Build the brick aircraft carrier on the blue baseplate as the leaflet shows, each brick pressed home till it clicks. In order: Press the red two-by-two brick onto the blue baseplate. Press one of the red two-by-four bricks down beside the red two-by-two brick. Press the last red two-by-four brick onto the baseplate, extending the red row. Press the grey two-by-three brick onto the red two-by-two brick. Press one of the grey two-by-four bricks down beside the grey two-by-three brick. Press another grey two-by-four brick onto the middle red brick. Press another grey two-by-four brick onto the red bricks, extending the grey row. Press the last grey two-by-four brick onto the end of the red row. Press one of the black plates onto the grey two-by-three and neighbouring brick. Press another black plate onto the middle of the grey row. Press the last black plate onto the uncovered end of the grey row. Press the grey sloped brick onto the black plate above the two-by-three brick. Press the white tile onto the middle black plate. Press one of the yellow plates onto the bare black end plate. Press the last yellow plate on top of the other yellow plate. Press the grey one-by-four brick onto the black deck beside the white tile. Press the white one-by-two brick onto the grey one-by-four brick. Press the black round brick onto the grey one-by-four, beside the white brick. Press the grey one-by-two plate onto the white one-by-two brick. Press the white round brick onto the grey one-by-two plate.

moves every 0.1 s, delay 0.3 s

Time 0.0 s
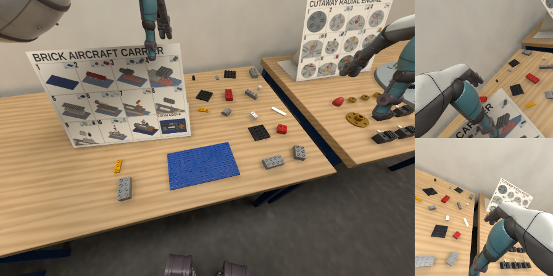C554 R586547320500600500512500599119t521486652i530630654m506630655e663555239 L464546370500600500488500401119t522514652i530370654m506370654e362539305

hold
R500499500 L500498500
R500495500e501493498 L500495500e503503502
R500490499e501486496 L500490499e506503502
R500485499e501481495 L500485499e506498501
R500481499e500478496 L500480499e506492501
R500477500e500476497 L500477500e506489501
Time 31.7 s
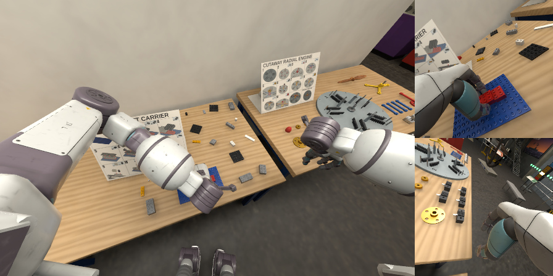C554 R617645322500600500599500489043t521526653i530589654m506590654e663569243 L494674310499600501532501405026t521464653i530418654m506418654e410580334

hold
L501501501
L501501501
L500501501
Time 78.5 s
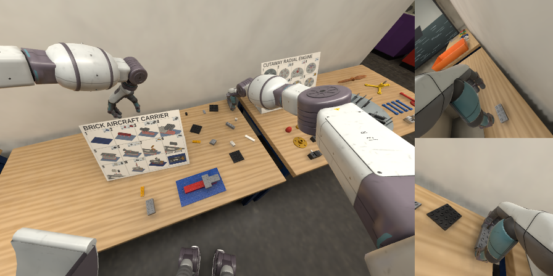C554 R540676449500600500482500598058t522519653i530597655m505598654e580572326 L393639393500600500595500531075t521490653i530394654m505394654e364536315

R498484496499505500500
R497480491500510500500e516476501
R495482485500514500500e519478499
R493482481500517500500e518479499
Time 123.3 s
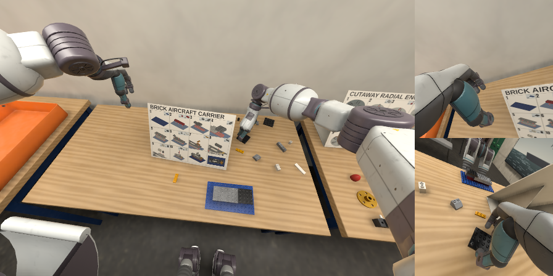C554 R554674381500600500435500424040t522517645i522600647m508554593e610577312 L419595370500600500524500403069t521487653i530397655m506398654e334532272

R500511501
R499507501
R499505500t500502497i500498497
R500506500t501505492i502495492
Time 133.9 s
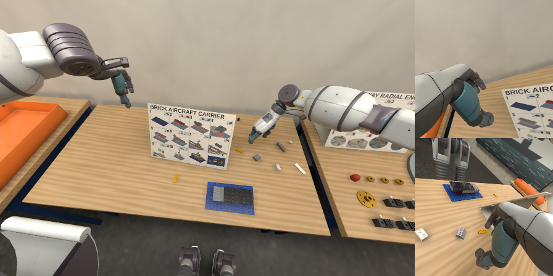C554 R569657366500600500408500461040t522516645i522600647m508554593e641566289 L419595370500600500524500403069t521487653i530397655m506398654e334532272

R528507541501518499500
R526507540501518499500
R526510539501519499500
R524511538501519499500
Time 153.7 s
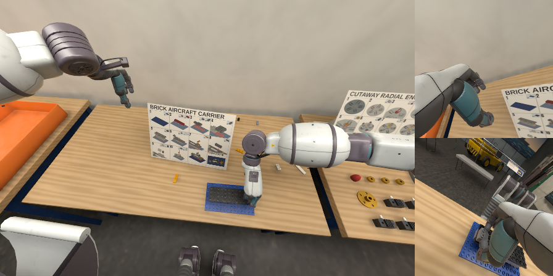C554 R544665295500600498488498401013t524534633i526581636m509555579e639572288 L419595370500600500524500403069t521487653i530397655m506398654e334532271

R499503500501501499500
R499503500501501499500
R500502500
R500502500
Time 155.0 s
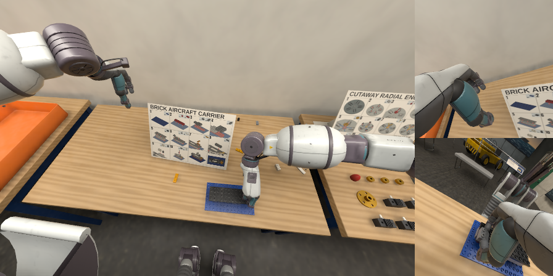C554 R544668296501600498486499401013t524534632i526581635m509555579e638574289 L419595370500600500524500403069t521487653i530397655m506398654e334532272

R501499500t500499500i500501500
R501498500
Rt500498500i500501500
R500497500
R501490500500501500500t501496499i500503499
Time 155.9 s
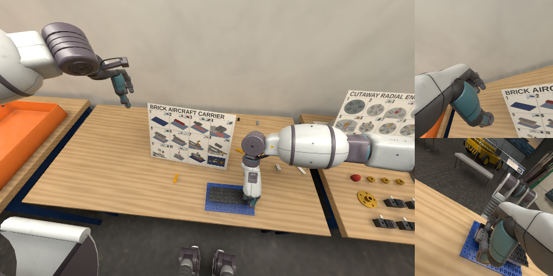C554 R545664296502600499485499401019t524531632i526584635m509555579e641571287 L419594369500600500524500403069t521487653i530397655m506398654e334532271

R550495521500518500500t500498501i500501501e527481464
R551498523500518500500t499496502i499505503e523485465
R550500523500517500500i499502501e519488467
R550502523501516500500e516490471
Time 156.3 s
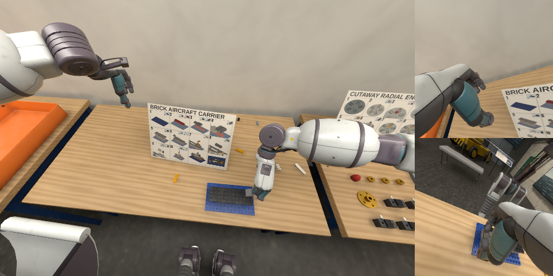C554 R559659302501600499463499407008t525537632i527578634m509554591e653563273 L419594370500600500524500403069t521487653i530397655m506398654e334532271

R551503522501516499500i500501500e513491474
R551506522501517499500e510494478
R550507523501517500500e508495482
R550511521500516500500
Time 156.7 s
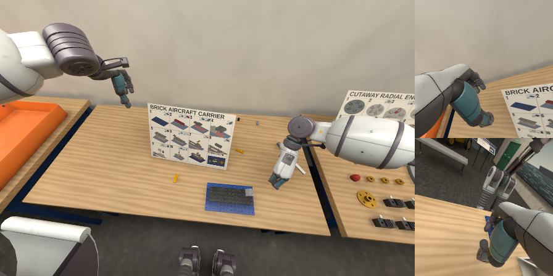C554 R581659312500600499441499419013t524535633i526581635m509554593e660559260 L419595370500600500524500403069t521487653i530397655m506398654e334532271

R549513522501516499500
R547517522501517499500
R543522519501517499500
R534526514501515499500
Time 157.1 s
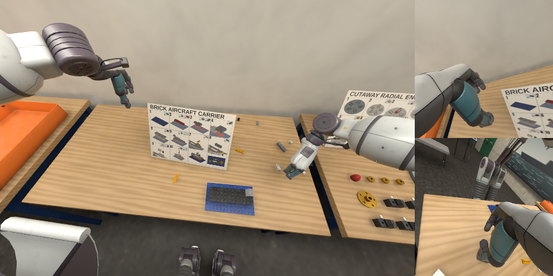C554 R603662322499600499423499436013t524535633i526582635m509554593e662558253 L419594369500600500524500403069t521487653i530397655m506398654e334532271

R523527510501512499500
R512525505501507499500
R504519502501503499500
R500511501
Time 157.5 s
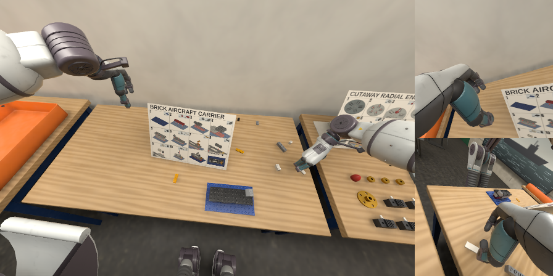C554 R620672329499600499410499456013t524535633i526582635m509554593e662562253 L419594369500600500524500403069t521487653i530397655m506398654e334532271

hold
hold
hold
R499503500500501500500
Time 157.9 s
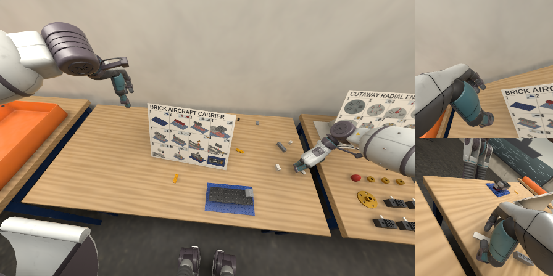C554 R622678330500600500408500460013t524535633i526582635m509554593e661564254 L419594369500600500524500403069t521487653i530397655m506398654e334532271

R499506500
R499507500
R499506500
R499504500
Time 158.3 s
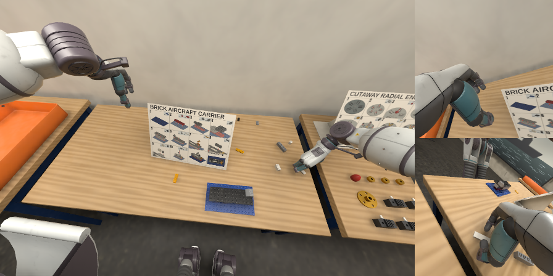C554 R622679330500600500408500461013t524535633i526582635m509554593e661565254 L419594369500600500524500403069t521487653i530397655m506398654e334532271

R500502500
hold
R500501500t500504500i500496500
Rt500505500i500495500
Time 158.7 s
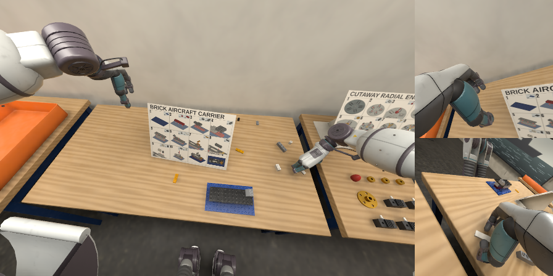C554 R622681330500600500408500461013t524535633i526582635m509554593e660566255 L419594369500600500524500403069t521487653i530397655m506398654e334532271

hold
Ri500495500
R500501500i500495500
Rt500501500
Rt500503500i500495501
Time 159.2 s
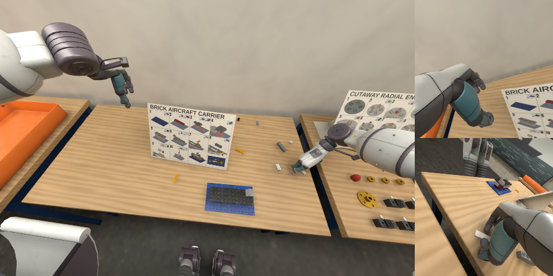C554 R621681330500600500408500461006t524539634i526577635m509554593e660566255 L419594369500600500524500403069t521487653i530397655m506398654e334532271

Rt500504500i500496501
Rt500500499i500500501
Rt500502498i500498498m500500499
Rt501503498m500500497
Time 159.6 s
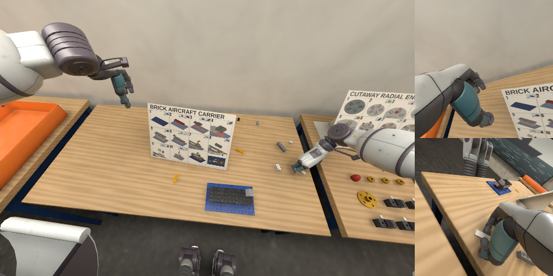C554 R621681330500600500408500461002t524541634i527572635m509554593e660566255 L419594369500600500524500403069t521487653i530397655m506398654e334532271

Rt501504499i501496498m500499496
Rm500500496
Rm500500496
hold
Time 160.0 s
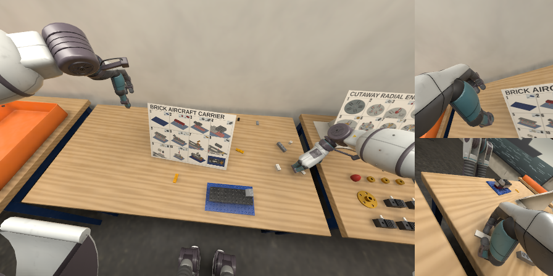C554 R621682330500600500408500461002t524541633i527572635m509555591e660566255 L419595369500600500524500403069t521487653i530397655m506398654e334532271

Rm500500498
hold
hold
hold
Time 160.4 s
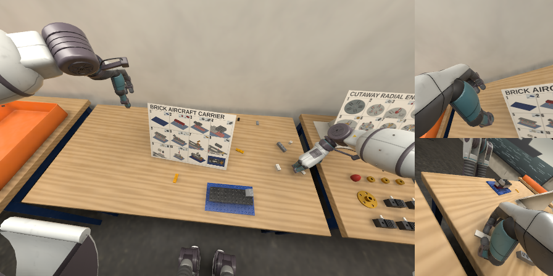C554 R621681330500600500408500461001t524541633i527572635m509554586e660566255 L419594369500600500524500403069t521487653i530397655m506398654e334532271

R501500500
R501498500
R500496500e501495500
R499489500t501504499i501495498m500500498e502492499
R496482499500498500500t501505498i501495498
R488476495500494500500t501506497i501494497m500501497
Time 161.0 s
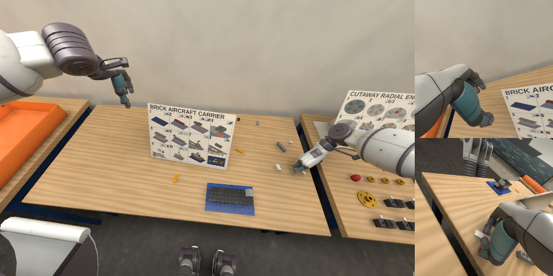C554 R621681330500600500408500461001t524541633i527572635m509554586e661565255 L419594369500600500524500403069t521487653i530397655m506398654e334532271

R478472491499490499500
R468472488499488499500t501508497i501493497m500501497
R460476485499487499500
R455480483499486499500m500500497
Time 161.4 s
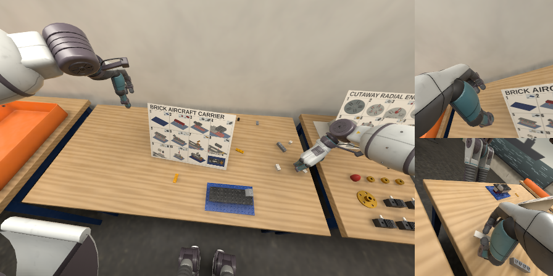C554 R617671329501600500411501454002t524541634i527571635m509555583e662560253 L419595370500600500524500403069t521487653i530397655m506398654e334532272

R453483483499486499500e497496512
R453487482499487499500e495498515
R453489482499487499500e493501517
R452491482499487499500e491503520
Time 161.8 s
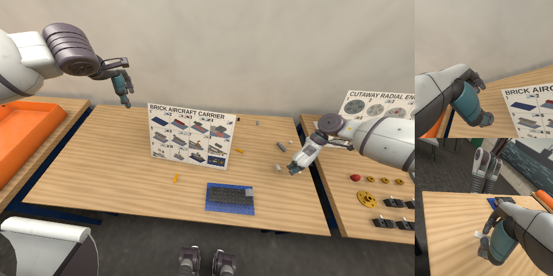C554 R598662321503600500423503437002t524541634i527571636m509556580e662558255 L419595370500600500524500403069t521487653i530397655m506398654e334532272

R451493482499488499500
R452494481499488499500
R452495481499487499500
R451497481500487499500
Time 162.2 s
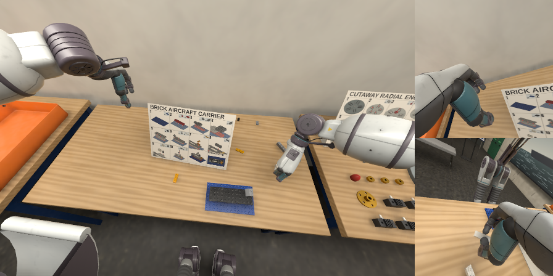C554 R578658314506600501436504423002t524541634i527571636m509555579e658559264 L419595370500600500524500403069t521487653i530397655m506398654e334532272

R451499481500487499500e479509535
R451500481500487499500e475510537
R452501482500487499500e471513538
R453504482500486499500e467515538
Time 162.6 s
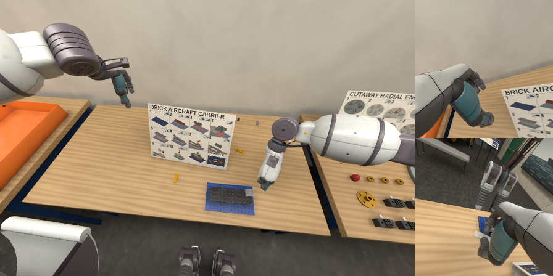C554 R557657305508600502452506412002t524541634i527571636m509555579e651563276 L419595370500600500524500403069t521487653i530397655m506398654e334532272

R456508483500486499500e464516537
R463511486500487500500
R472515489500489500500
R484517493500493500500
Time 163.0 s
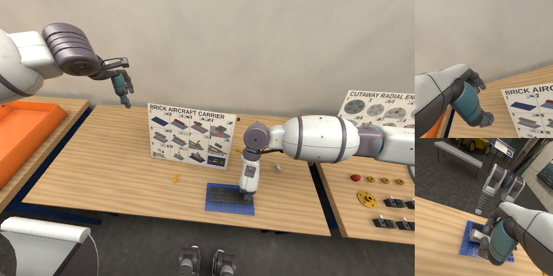C554 R537658298509599505471507404002t524541634i527571636m509555579e636569293 L419595370500600500524500403069t521487653i530397655m506398654e334532272

R494514498500496500500
R499509499
hold
hold
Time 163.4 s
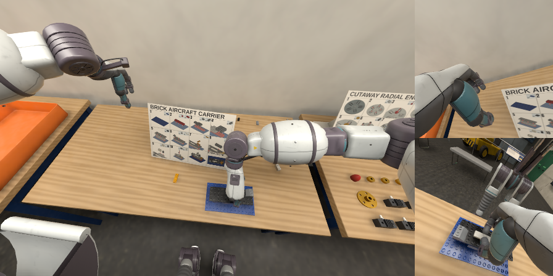C554 R529665295510599506483507402002t524541634i527571636m509555579e627575299 L419595370500600500524500403069t521487653i530397655m506398654e334532272

hold
R501502500501501501500
R502505500
R502505500501500501500
R500503500
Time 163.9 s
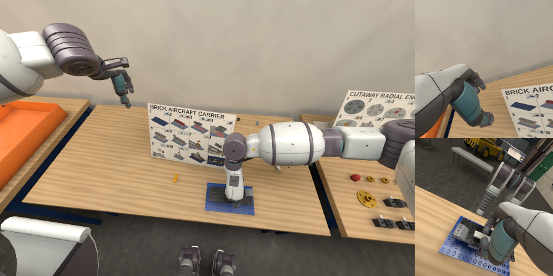C554 R529666295509599506483507402002t524541634i527571636m509555579e628576299 L419595370500600500524500403069t521487653i530397655m506398654e334532272

R500502500
R500502500
R500503500
R500504501
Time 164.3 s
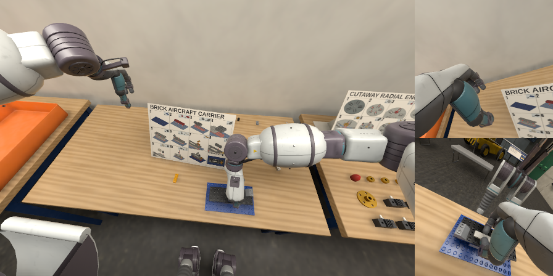C554 R529668294508599507483508402002t524541634i527571636m509555579e628576298 L419595370500600500524500403069t521487653i530397655m506398654e334532272

hold
hold
hold
Rt500504498i500496498
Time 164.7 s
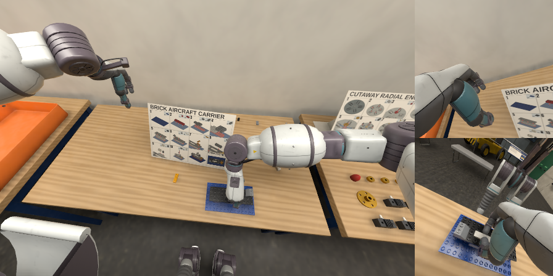C554 R529668295508599507483508402002t524541634i528571636m509555579e628577298 L419595370500600500524500403069t521487653i530397655m506398654e334532272

R500502500t499500500i500499500
R500501501t500499500i500501500
hold
R500500501t500498500i500502500
R500499501i500502500
R500494504499500502500t500496500i499505500
R500490507497500504500t500498500i499505500m500499504
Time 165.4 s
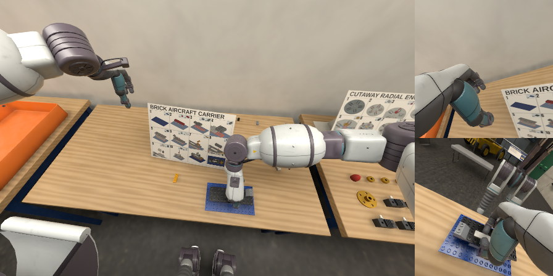C554 R529668295508599507483508402003t524540634i527572635m509555579e628577298 L419595370500600500524500403069t521487653i530397655m506398654e334532272

R500494511496500505500t500499500m500500507
R500501512496501505500t500501500m500500507
R500505507497500503500m500500508
R500505502m500499506
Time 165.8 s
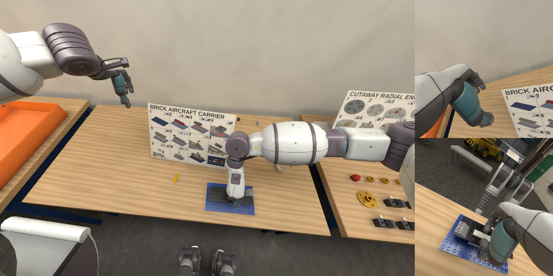C554 R529665297503600504482504402008t524537634i527577635m509555583e629576298 L419595370500600500524500403069t521487653i530397655m506398654e334532272

R499508500m500499505
R499511501
R500513502e497503501
R500512502e498503501
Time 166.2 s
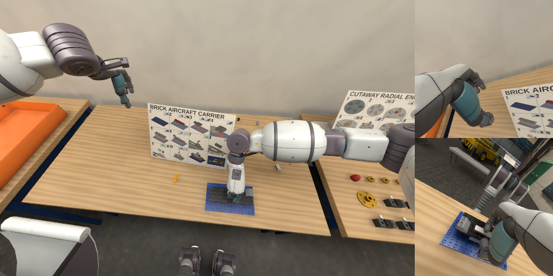C554 R529667299501600501482501402007t524538634i527577634m509554591e629577297 L419595370500600500524500403069t521487653i530397655m506398654e334532272

R501512503i499502504e499504500
Re500504499
R501506503i498503507
R501501502i498504507
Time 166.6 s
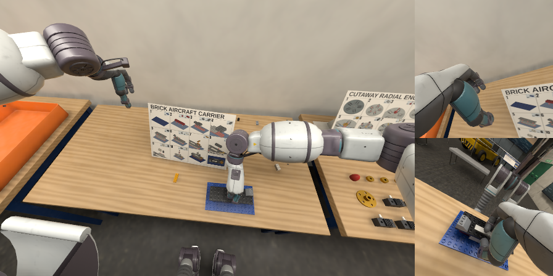C554 R529669299501600499482500402006t524538634i527576631m509554592e628578298 L419595370500600500524500403069t521487653i530397655m506398654e334532272

R501496501i498504506
R501494500i498504505
R500495499
Ri499501500
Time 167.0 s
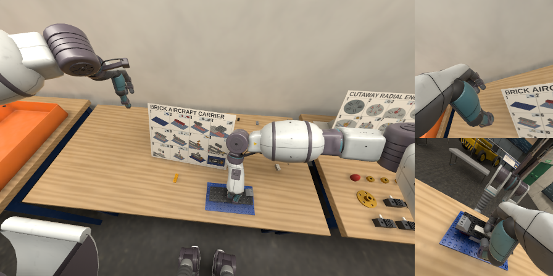C554 R529667299501600500482500402007t524538634i526577636m509554592e629576298 L419595370500600500524500403069t521487653i530397655m506398654e334532272

Ri501498497
hold
R501499500i501499497
R503493503500501500500t500496500i500503499
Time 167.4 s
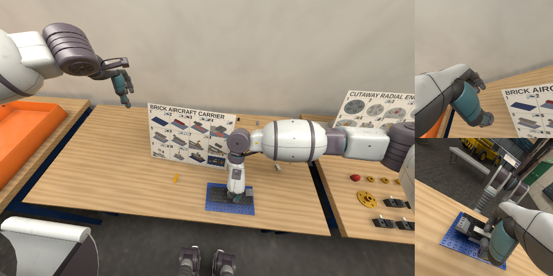C554 R529666299501600501482501402008t524538634i526579637m509554592e629576298 L419595370500600500524500403069t521487653i530397655m506398654e334532272

R507488507
R515487515500503500500m500500501
R523490522500505500500
R530495530500506500500
R533500535500507500500
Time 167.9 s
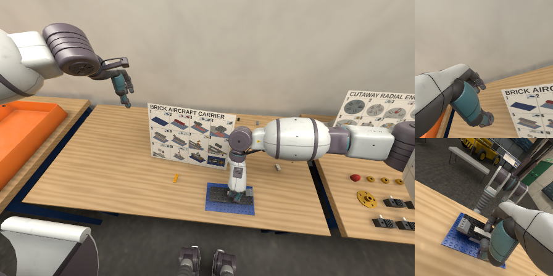C554 R531662301501600501481501402012t524535634i526581636m509554592e632573296 L419595370500600500524500403069t521487653i530397655m506398654e334532272

R531503539500509500500e510491493
R526505542500510500500
R518507545500510500500
R510509547500509500500
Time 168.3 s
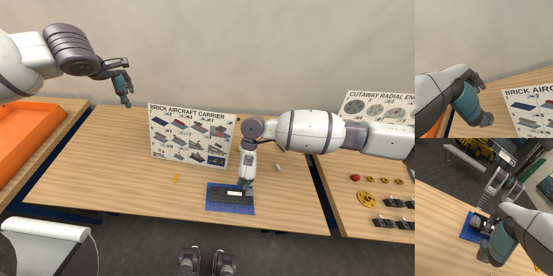C554 R544661315500600501471501404013t524535634i526581636m509554593e638569291 L419595370500600500524500403069t521487653i530397655m506398654e334532272

R500511548500509499500
R494512547501509499500
R490515545501508500500
R489516542501507500500
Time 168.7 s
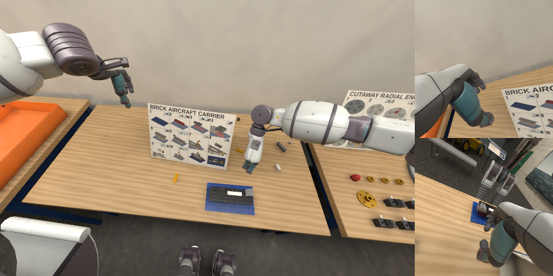C554 R550663334500600499458499409013t524535634i526581636m509554593e634570295 L419595370500600500524500403069t521487653i530397655m506398654e334532272

R490519533501506500500e476509517
R492520524502504500500
R496519513
R498516504
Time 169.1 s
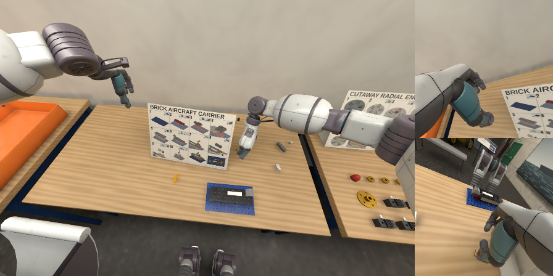C554 R547670353500600499447499415013t524534634i526581636m509554593e623575303 L419595370500600500524500403069t521487653i530397655m506398654e334532271

R499509501
hold
hold
hold
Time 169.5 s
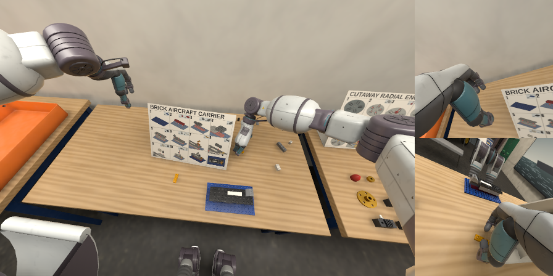C554 R545677358500600500445500416013t524534634i526581636m509554593e619578305 L419595370500600500524500403069t521487653i530397655m506398654e334532272

R500504499500501499500
R500508499
R500510499
R500509500
